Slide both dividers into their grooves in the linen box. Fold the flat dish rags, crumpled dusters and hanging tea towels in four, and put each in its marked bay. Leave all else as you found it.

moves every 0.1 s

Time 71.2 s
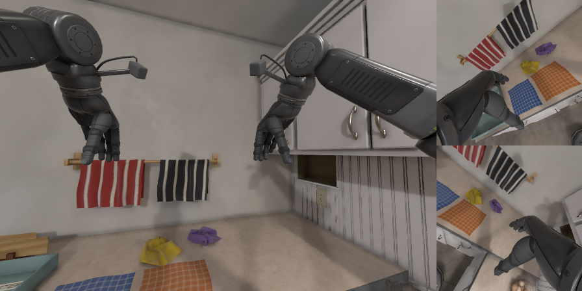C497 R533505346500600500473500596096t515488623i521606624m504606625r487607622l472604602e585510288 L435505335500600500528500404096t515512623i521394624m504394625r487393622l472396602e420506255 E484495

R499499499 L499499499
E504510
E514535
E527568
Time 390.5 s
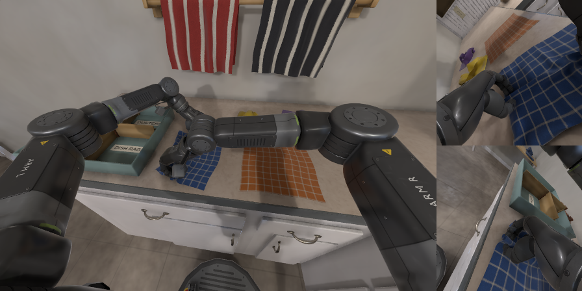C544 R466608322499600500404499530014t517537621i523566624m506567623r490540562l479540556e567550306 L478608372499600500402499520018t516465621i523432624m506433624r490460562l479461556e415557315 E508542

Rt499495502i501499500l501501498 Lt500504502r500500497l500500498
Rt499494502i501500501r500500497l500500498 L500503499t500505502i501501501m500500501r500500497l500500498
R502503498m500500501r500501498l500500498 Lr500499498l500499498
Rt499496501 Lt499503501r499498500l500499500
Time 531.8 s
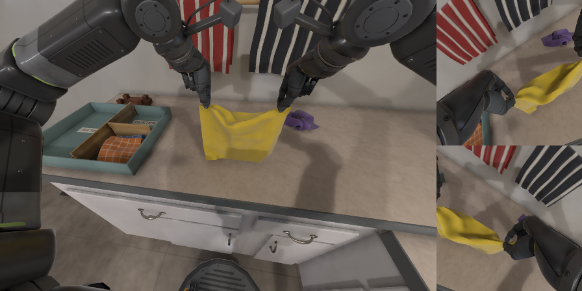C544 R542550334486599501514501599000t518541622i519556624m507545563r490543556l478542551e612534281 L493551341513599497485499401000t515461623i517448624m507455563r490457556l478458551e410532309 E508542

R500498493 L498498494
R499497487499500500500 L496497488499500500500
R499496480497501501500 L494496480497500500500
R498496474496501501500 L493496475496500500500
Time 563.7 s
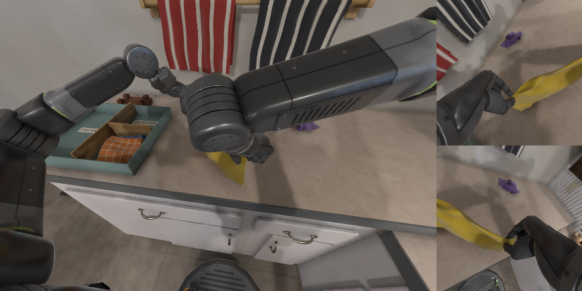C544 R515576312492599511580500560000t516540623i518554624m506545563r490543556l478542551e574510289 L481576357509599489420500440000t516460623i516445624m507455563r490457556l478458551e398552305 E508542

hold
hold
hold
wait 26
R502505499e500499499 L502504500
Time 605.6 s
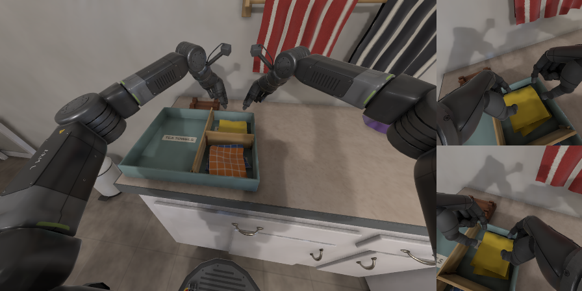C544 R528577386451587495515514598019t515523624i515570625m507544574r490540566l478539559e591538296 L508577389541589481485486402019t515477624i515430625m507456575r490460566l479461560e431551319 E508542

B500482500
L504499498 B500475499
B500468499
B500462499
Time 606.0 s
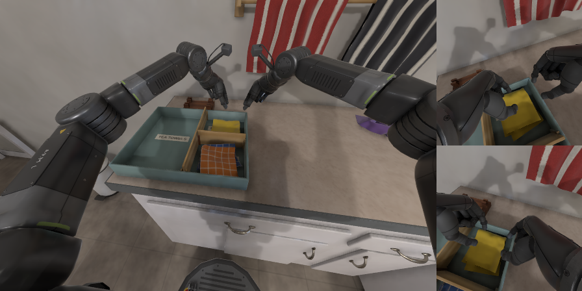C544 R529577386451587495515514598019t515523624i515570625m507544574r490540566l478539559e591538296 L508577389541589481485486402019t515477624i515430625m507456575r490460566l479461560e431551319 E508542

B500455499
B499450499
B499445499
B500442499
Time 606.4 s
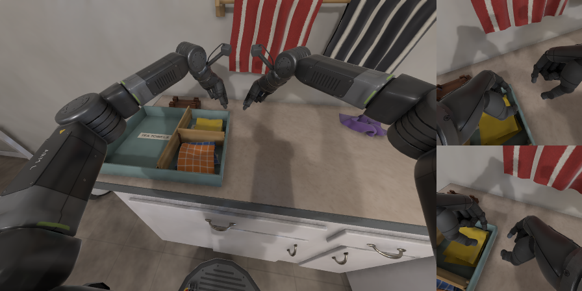C544 R528577386451587495515514598019t515523624i515570625m507544574r490540566l478539559e591538296 L508577389541589481485486402019t515477624i515430625m507456575r490460566l479461560e431551319 E508542

B500438498
B499435498
B499432498
B500431499
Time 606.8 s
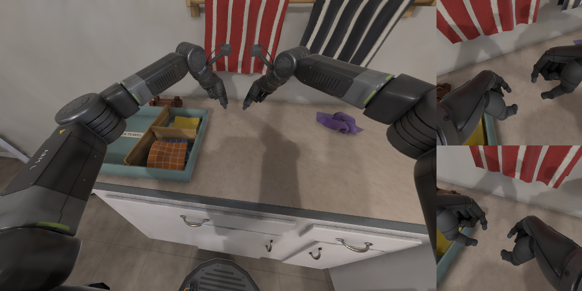C544 R528577386451587495515514598019t515523624i515570625m507544574r490540566l478539559e590538296 L508577389541589481485486402019t515477624i515430625m507456575r490460566l479461560e430551319 E508542

B500431499
B500432498
B500432498
B500434498
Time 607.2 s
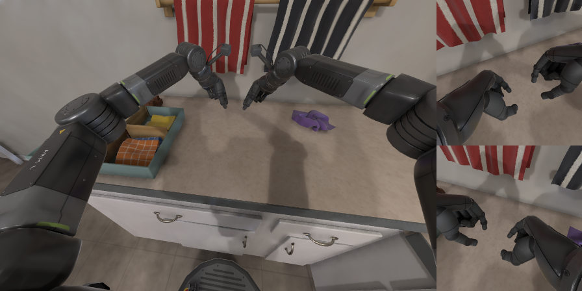C544 R528577386451587495515514598019t515523624i515570625m507544574r490540566l478539559e590538296 L508577389541589481485486402019t515477624i515430625m507456575r490460566l479461560e430551320 E508542

B499437499
B499441499
B500445499
B500450498
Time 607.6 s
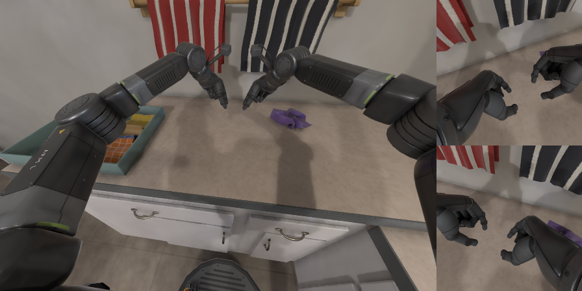C544 R528577386450587495515514598019t515523624i515570625m507544574r490540566l478539559e590538297 L508577389541589481485486402019t515477624i515430625m507456575r490460566l479461560e429551320 E508542

B500455499
B500462499
B500468499
B499475499
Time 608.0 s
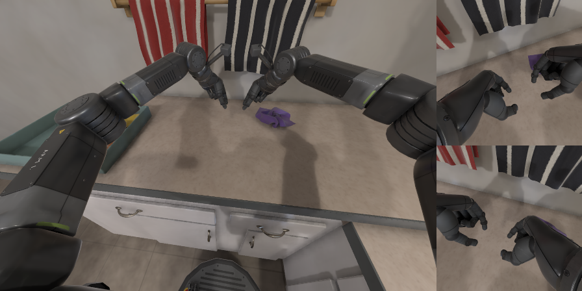C544 R528577386450587495515514598019t515523624i515570625m507544574r490540566l478539559e589538296 L507577389541589481485486402019t515477624i515430625m507456575r490460566l479461560e429551320 E508542

B499482500
B500489500
hold
hold
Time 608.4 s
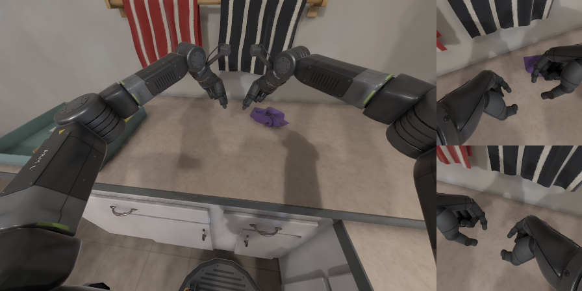C544 R528577386450587495515514598019t515523624i515570625m507544574r490540566l478539559e589538297 L507577389541589481485486402019t515477624i515430625m507456575r490460566l479461560e429551320 E508542

hold
hold
hold
hold
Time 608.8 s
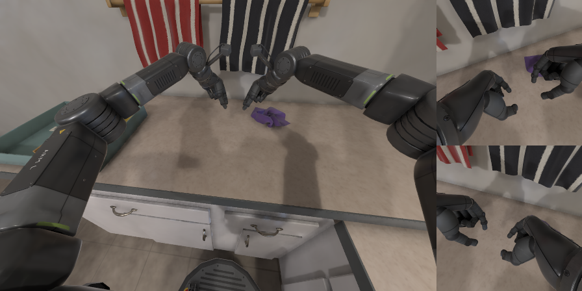C544 R528577386451587495515514598019t515523624i515570625m507544574r490540566l478539559e590538296 L508577389541589481485486402019t515477624i515430625m507456575r490460566l479461560e430551319 E508542

hold
hold
hold
R507499498501500498500
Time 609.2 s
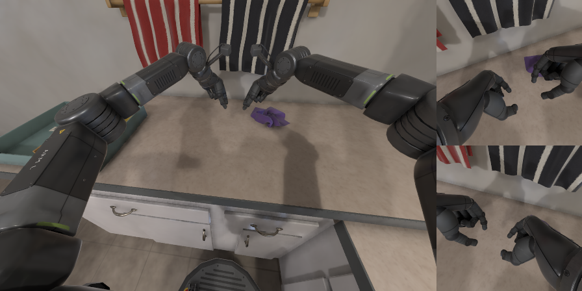C544 R528577386451587495515514598019t515523624i515570625m507544574r490540566l478539559e590538296 L508577389541589481485486402019t515477624i515430625m507456575r490460566l479461560e430551319 E508542

R515499497502499495500t500501500
R526498496504498492500
R533499496505498490500
R538500496505498489500
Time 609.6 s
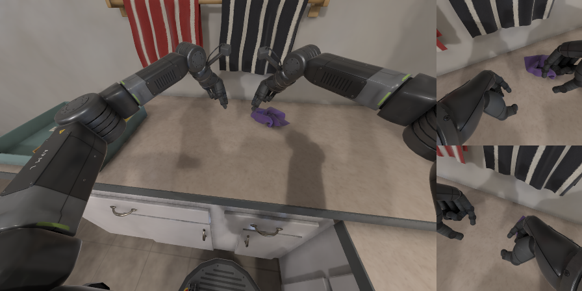C544 R539577385460592499514507599018t515524624i515570625m507544574r490540566l478539559e595537294 L508577389541589481485486402019t515477624i515430625m507456575r490460566l479461560e430551320 E508542

R540501497504498488500e515496490
R541502498503498489500t500505499i500496499m500500499l500500499e514496490
R540502499503499490500t501500500i500499500m499500500l501500500
R540504500502499490500t500504500i500497500m500500499
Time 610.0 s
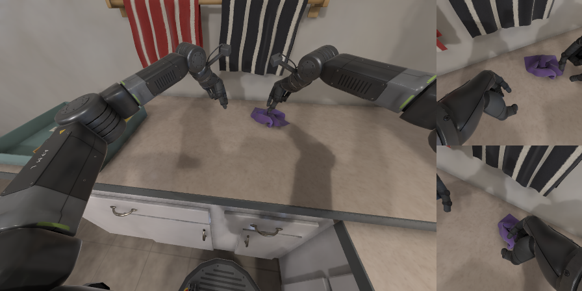C544 R555579385474597502513501599015t515526624i515569625m506544574r490540566l479539559e601536290 L508577389541589481485486402019t515477624i515430625m507456575r490460566l479461560e430551320 E508542

R540504501501500490500t500498501i500501501m500500501
R540506502500500491500t500498500
R539508503499500492500
R539511505499500493500
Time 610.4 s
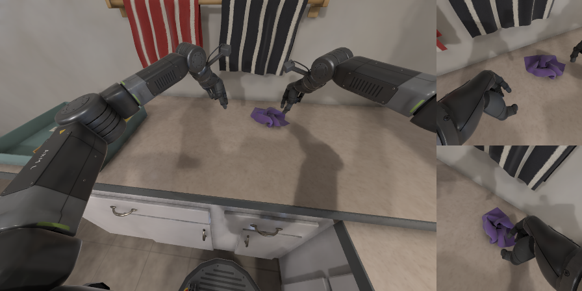C544 R569581386484599502512500599017t515524624i515569626m507543575r490540566l479539559e604538288 L508577389541589481485486402019t515477624i515430625m507456575r490460566l479461560e430551320 E508542

R538513507499500493500e501507500
R536514507499500494500e499506502
R532513507500500495500
R526511506500500496500
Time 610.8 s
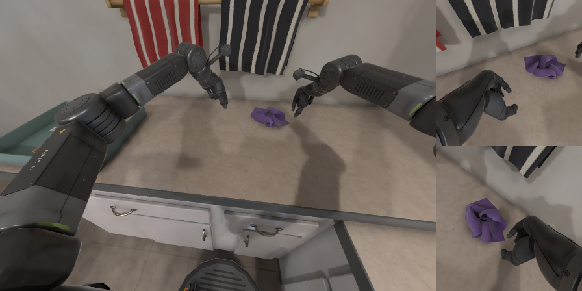C544 R585587390492600501512500599018t515524624i515569626m507543575r490540566l479539559e605540288 L508577389541589481485486402019t515477624i515430625m507456575r490460566l479461560e430551320 E508542

R519509505500500497500
R510505502500500498500
hold
hold
R499498499
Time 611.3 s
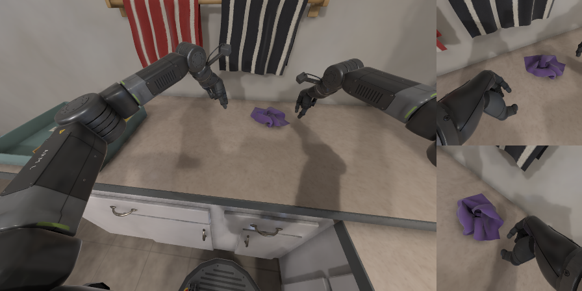C544 R589590391495600501512500599018t515524624i515569626m507543575r490540566l479539559e605542288 L508577389541589481485486402019t515477624i515430625m507456575r490460566l479461560e430551320 E508542

hold
hold
R499499500500501499500t500502500i500497499m500500499
R499499501t501506499i501492498m500500498r500500499l500500499
R499500503501501498500t500501500i500499500m499500500r500500501l500500501
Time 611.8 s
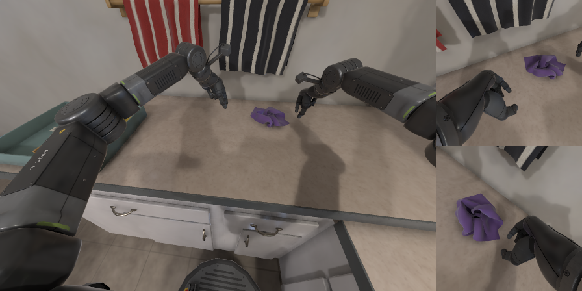C544 R589590391495600501513500599014t515526624i516566625m507543574r490540566l479539559e604542289 L508577389541589481485486402019t515477624i515430625m507456575r490460566l479461560e430551320 E508542

R499502504501502498500t500505499i500495499m500500499r500500499l500500499
R498504505501502498500t499499501i499502501m500500501r500500501l500500501
R497506506501502498500t500502501i500497501
R497508506501502497500t500502501i500498501
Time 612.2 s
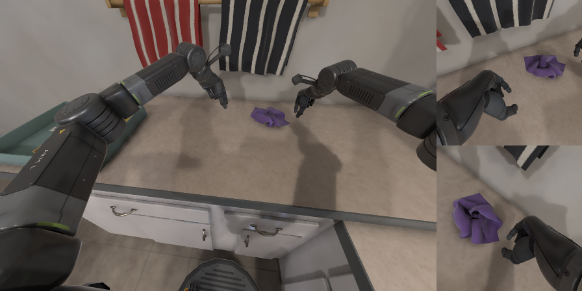C544 R589591394498600502515498599012t515528624i515565625m506543574r490540566l479539560e602543291 L508577389541589481485486402019t515477624i515430625m507456575r490460566l479461560e430551320 E508542

R498510506t500505500i500495500
R498511506501502499500t500506500i500496500
R498512507501501499500t500505499i501495499r500500499l500500499
R497513507501501499500t500501500i501498500
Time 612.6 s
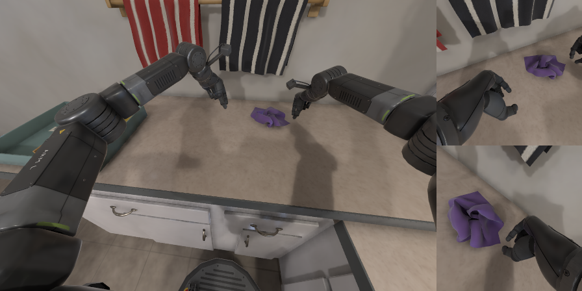C544 R588596397500600503518497598003t515534624i516560626m506543574r490540566l479539560e599546293 L508577389541589481485486402019t515477624i515430625m507456575r490460566l479461560e430551320 E508542

R496514507t500502499i500497499
R497515506t500508497i501491497m500500498r500501499l500500499
R497517506t500501500i500499500m499500500r500500501l500500501
R497515505t500501500i500499500m499500500r500500501
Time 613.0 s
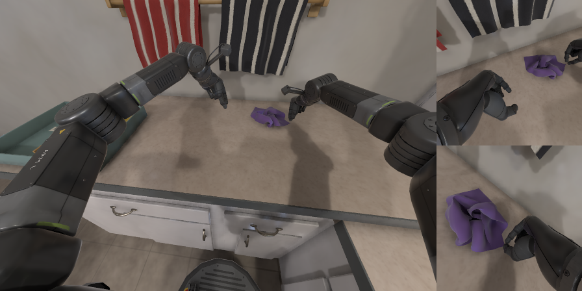C544 R587602400501600503518497598000t515539623i517553624m506543573r490540565l478539559e595550296 L508577389541589481485486402019t515477624i515430625m507456575r490460566l479461560e430551319 E508542

R497513503t501507498i501494498m500500498r500500498l501501499
R498507501t500499501i500502501m500500501r500501500l501500500
Rt500502500i500498500m501500500
Rt500501500i500498500m500500497r500500497l500500497
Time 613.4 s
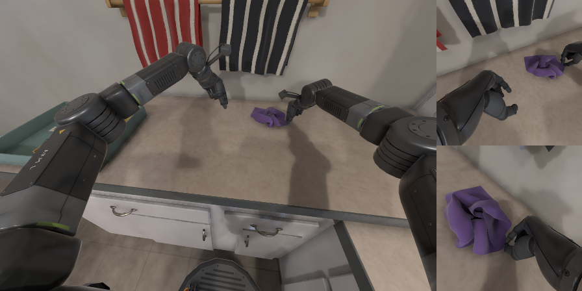C544 R587606401501600503518497598000t515538623i517555625m506543574r490541565l479539559e593552297 L508577389541589481485486402019t515477624i515430625m507456575r490460566l479461560e430551319 E508542

Rt499498501i499503501m500500501r500500501l500500501
Rl500500501
Rm500500502r500500502l500500502
R500500498t500499500m500500501
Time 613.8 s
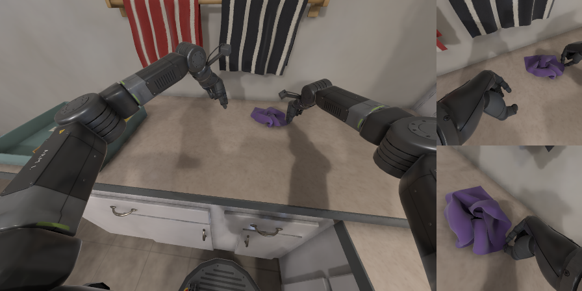C544 R587606401501600503518497598000t515536624i516557626m506543574r490541566l479539560e593552297 L508577389541589481485486402019t515477624i515430625m507456575r490460566l479461560e430551319 E508542

hold
R500501498
R499501499
R499501499
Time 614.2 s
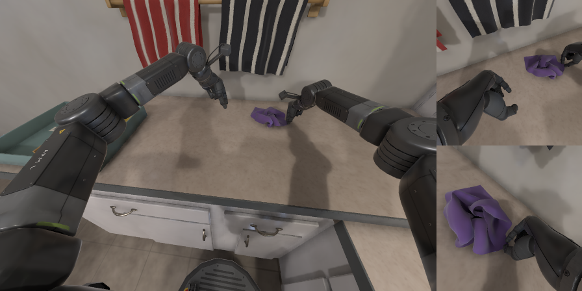C544 R587607401501600503518497598000t515536624i516557626m506543575r490540566l479539560e593553297 L508577389541589481485486402019t515477624i515430625m507456575r490460566l479461560e430551319 E508542

R499500499
R500500498
R499501498
R500502498
hold
Rt501499501
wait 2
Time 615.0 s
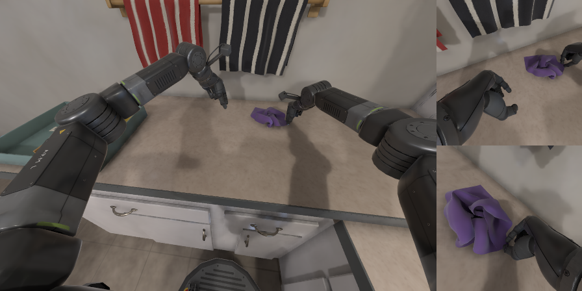C544 R587607401501600503518496598000t515537624i516557626m506543575r490540566l479539560e593553297 L508577389541589481485486402019t515477624i515430625m507456575r490460566l479461560e430551320 E508542

R501502496
R503502492500498500500
R508501486500497500500
R511501481499495499500
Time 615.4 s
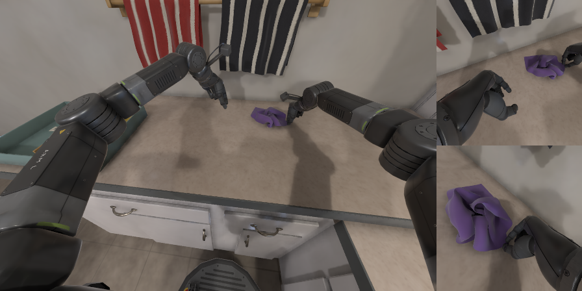C544 R588607399500600504516496599000t516539624i516557626m506543575r490540566l479539560e597552295 L508577389541589481485486402019t515477624i515430625m507456575r490460566l479461560e430551320 E508542

R514501476499495499500t499496501
R514501473499494500500t498496501
R513501470499495500500t498495501
R511501470499495500500
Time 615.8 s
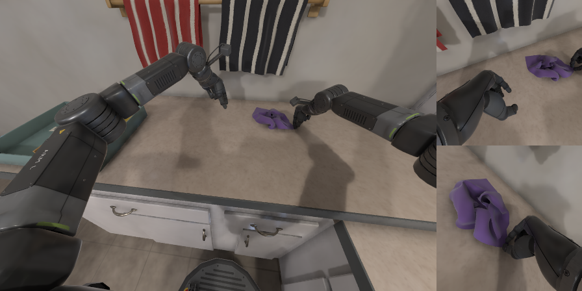C544 R593607390501600503509497600000t516538624i516557626m506543575r490540566l479539560e608551288 L508577389541589481485486402019t515477624i515430625m507456575r490460566l479461560e430551320 E508542

R508502470499495500500t498495501
R505502471499495501500
R502502470498496500500
R501502469498496500500t498495501
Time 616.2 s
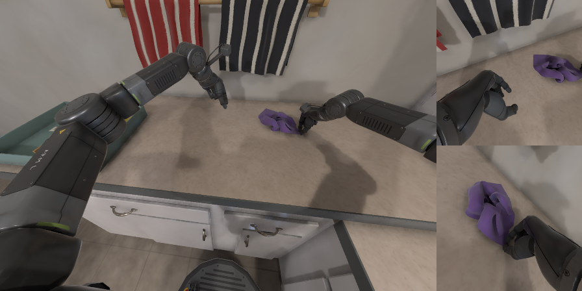C544 R595607380500600502503498600000t515537624i516557626m506543575r490540566l479539560e617550279 L508577389541589481485486402019t515477624i515430625m507456575r490460566l479461560e430551320 E508542

R500502469498496500500
R500502468499496500500
R499502468499497500500
R499502468499497500500t500496501
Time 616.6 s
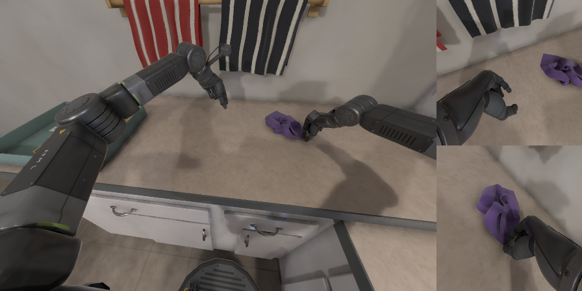C544 R595607368500600502498498600000t514536624i516558626m506543575r490540566l479539560e624550270 L508577389541589481485486402019t515477624i515430625m507456575r490460566l479461560e430551320 E508542

R498501468498497500500
R497501468t501496500
R497502468i500500499
R496502469t501497500
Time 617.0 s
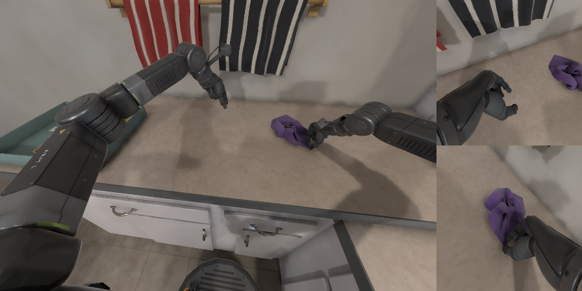C544 R594607357500600501496499600002t514534624i516558626m506543575r490540566l479539560e629551261 L508577389541589481485486402019t515477624i515430625m507456575r490460566l479461560e430551320 E508542

R495501469499499500500t501499500
R494501469t501503499i501496499m500500499
R493501469t502511497i502489497m500500497r500500498l500500498
R492500470t502518493i503482493r500500497l501500497
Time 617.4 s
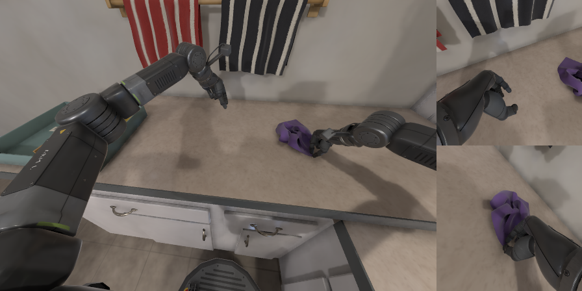C544 R593608346500600500495500600000t515538623i517553624m506543574r490540565l479539559e633552253 L508577389541589481485486402019t515477624i515430625m507456575r490460566l479461560e430551320 E508542

R491500470t502517494i503484493m500500497
R490500471t501513495i502488494m500500497r500500497l501501497
R489500471t501511496i501489495m500500497r500500497
R488500471t499494502i497507502m500500504r500500502l500500502
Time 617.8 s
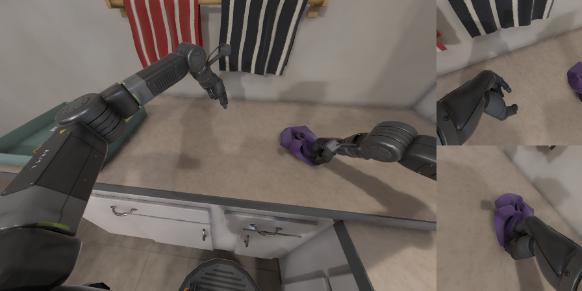C544 R589608335500600500495500600000t515542622i517551623m506543570r490540562l479540555e635553246 L508577389541589481485486402019t515477624i515430625m507456575r490460566l479461560e430551320 E508542

R488500472t500495502i498508503m500499504r500499503l500500503
R488501474i498509503
R489502477m500501501r500500502l500500502
R490503481
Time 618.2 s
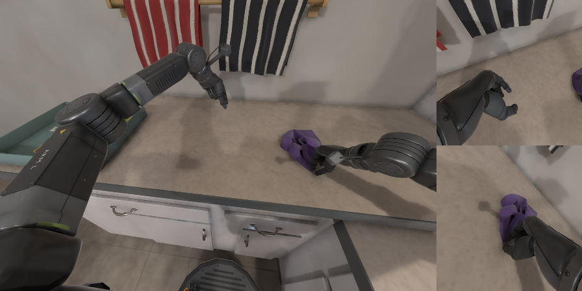C544 R585607326500600501495499600001t515537624i515562627m506543574r490540565l479540558e637554240 L508577389541589481485486402019t515477624i515430625m507456575r490460566l479461560e430551320 E508542

R493503487
Ri500497499
Ri500495499
Ri500494498
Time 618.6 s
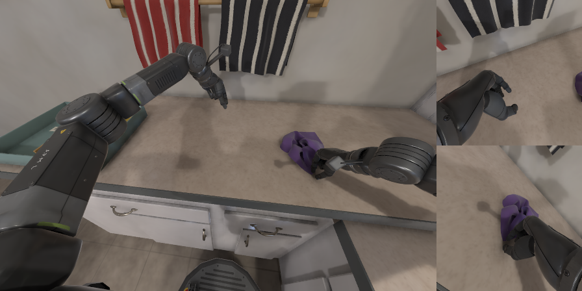C544 R584607323500600501495499600002t515536624i515563627m506544574r490540566l479540559e637554238 L508577390541589481485486402019t515477624i515430625m507456575r490460566l479461560e430551320 E508542

Ri501494498
Ri501493498
hold
Ri500496499
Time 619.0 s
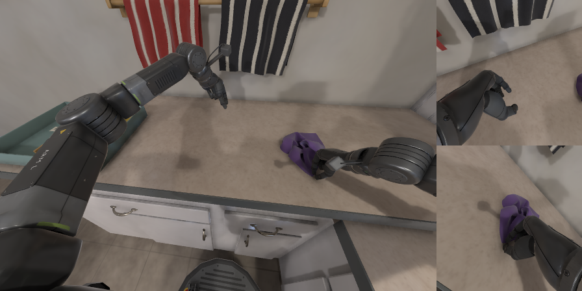C544 R584608323500600500495500600000t515537624i516556625m506544574r490540566l479540559e637554238 L508577389541589481485486402019t515477624i515430625m507456575r490460566l479461560e430551320 E508542

hold
Rt500498501i500499500
hold
Ri500501501
R500498499t500496501i499503501
R500490498t501495501
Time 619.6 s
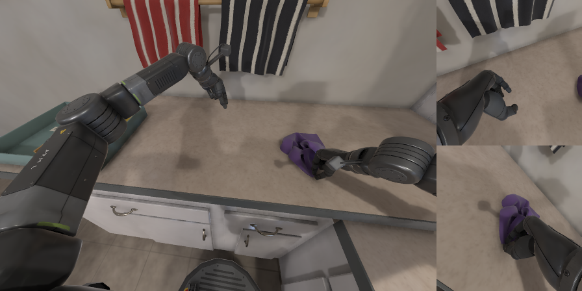C544 R584607323500600500495500600000t515537624i516555625m506544574r490540566l479540559e637554239 L508577390541589481485486402019t515477624i515430625m507456575r490460566l479461560e430551320 E508542

R501481498t501493500i499506500
R501472498499500500500t500497500
R503471499i500504500
R506474503t500499500i500504500
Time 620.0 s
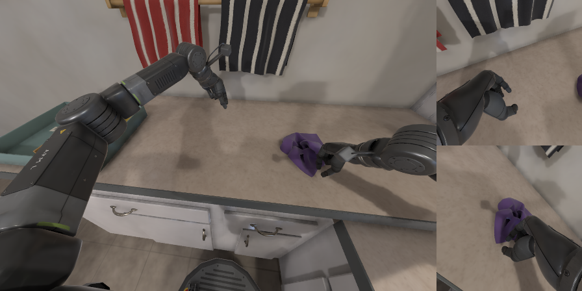C544 R585599322500600499495501600006t515532625i516560625m506544574r490540566l479540559e637553238 L508577389541589481485486402019t515477624i515430625m507456575r490460566l479461560e430551320 E508542

R510479507t500497499i500505500
R513482512t500496500i499504500
R515484516i499503500
R516486520t500496500i499504500
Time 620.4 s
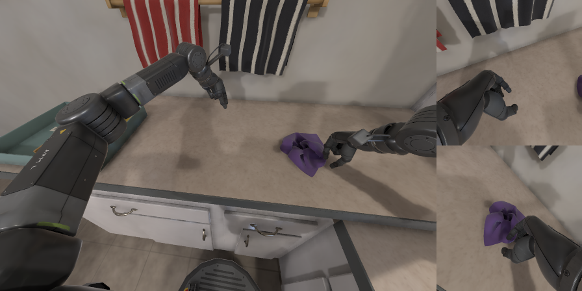C544 R590592326500600498495502600011t515528625i515564625m506544574r490540566l479540559e637551239 L508577389541589481485486402019t515477624i515430625m507456575r490460566l479461560e430551320 E508542

R516488523t500496500i500505500
R516490526t500495500i500505500e496492514
R515493527t500497500
R514496528t500496500i500504500
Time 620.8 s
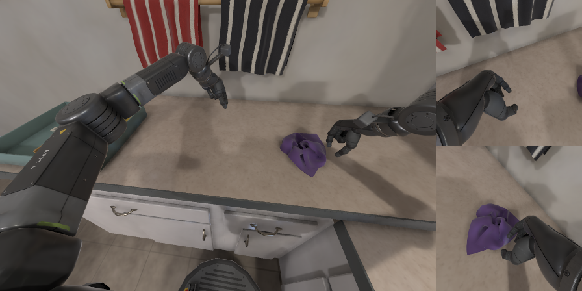C544 R596589336500600498495502600018t515524625i515570625m506544574r490540566l479540559e635549244 L508577389541589481485486402019t515477624i515430625m507456575r490460566l479461560e430551320 E508542

R511499529501500501500
R510502532501500502500
R510505533500500503500
R509508534500501504500
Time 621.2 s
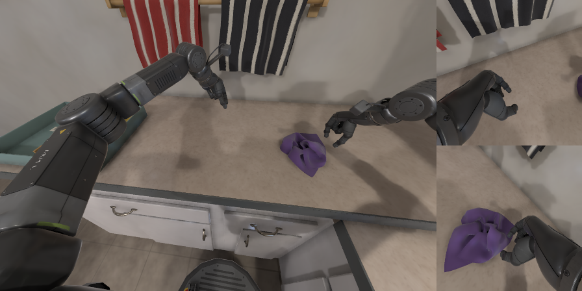C544 R601590348497600498494502600022t515521624i515573625m506544574r490540566l479540559e633548252 L508577389541589481485486402019t515477624i515430625m507456575r490460566l479461560e430551320 E508542

R507509532500501505500
R505508526501500504500
R503506518501500503500
hold
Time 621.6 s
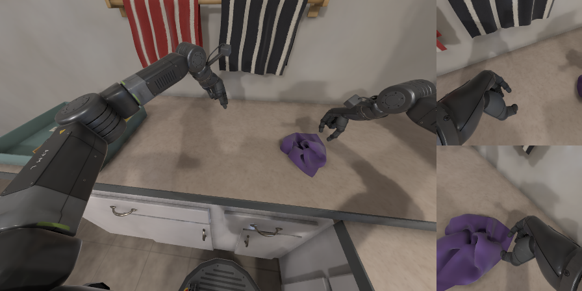C544 R603593359491600498495502600022t515521624i515573625m506544574r490540566l479540559e630550260 L508577389541589481485486402019t515477624i515430625m507456575r490460566l479461560e430551320 E508542

hold
hold
hold
hold
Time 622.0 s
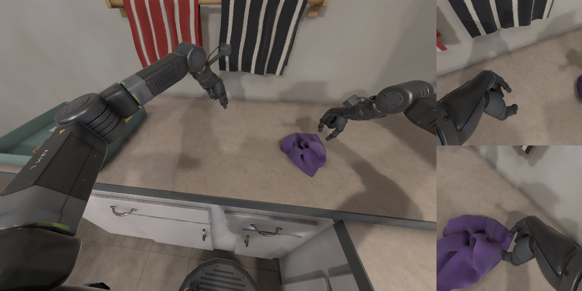C544 R603593360491600498495501600022t515521624i515573625m506544574r490540566l479540559e629550260 L508577389541589481485486402019t515477624i515430625m507456575r490460566l479461560e430551320 E508542

hold
hold
R498498500
hold
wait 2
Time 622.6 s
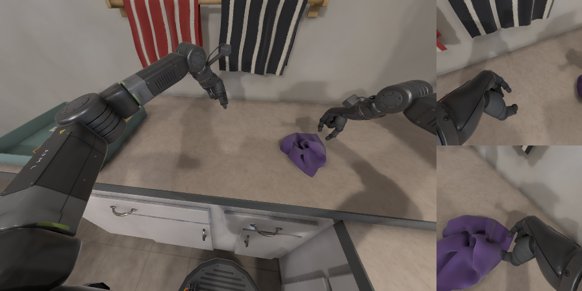C544 R603593360491600498495501600022t515521624i515573625m506544574r490540566l479540559e629550261 L508577389541589481485486402019t515477624i515430625m507456575r490460566l479461560e430551320 E508542

R499499501500503499500
R499499503500506499500
R499499506500509498500e496494507
R500499508500512497500e495493509
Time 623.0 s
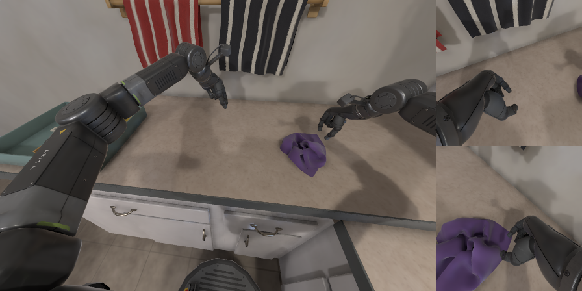C544 R603594362493600499504501600022t515521624i515573625m506544574r490540566l479540559e629550262 L508577389541589481485486402019t515477624i515430625m507456575r490460566l479461560e430551320 E508542

R500499509500514497500e493493511
R499500509500516497500e492495513
R499500509500516497500e491494514
R499501509500516497500t500501500i499499500
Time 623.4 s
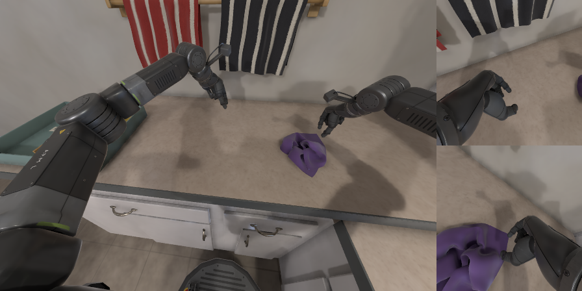C544 R604594366496600500524501597022t515521624i515573625m506544574r490540566l479540559e626547266 L508577389541589481485486402019t515477624i515430625m507456575r490460566l479461560e430551320 E508542

R500501508500516497500
R500502507500516498500i500499500
R500503507500516498500
R500503507500517498500
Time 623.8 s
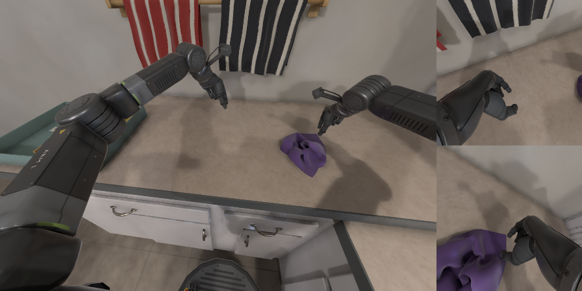C544 R605596369499600500545500589021t515522624i515572625m506544574r490540566l479540559e622546271 L508577389541589481485486402019t515477624i515430625m507456575r490460566l479461560e430551320 E508542

R499504507500517498500
R499504506500516499500
R499505505500516499500
R500506504500516499500
